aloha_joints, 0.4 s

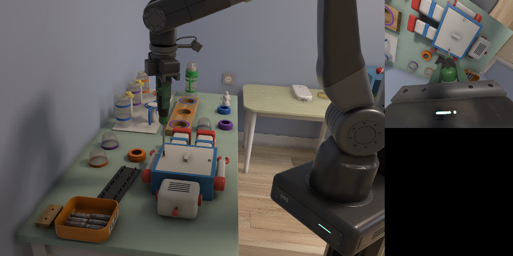R joints 38 29 85 0 67 -31, 389 -346 250, 0 0 -100, 13 99 0, 31. Torso joints 430. Base. Camera 776 386 585, -49 -75 -45, -85 53 4
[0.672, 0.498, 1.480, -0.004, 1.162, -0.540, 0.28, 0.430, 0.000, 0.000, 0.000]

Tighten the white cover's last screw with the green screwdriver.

[0.677, 0.505, 1.483, -0.004, 1.157, 0.423, 0.19, 0.429, 0.000, 0.000, 0.000]
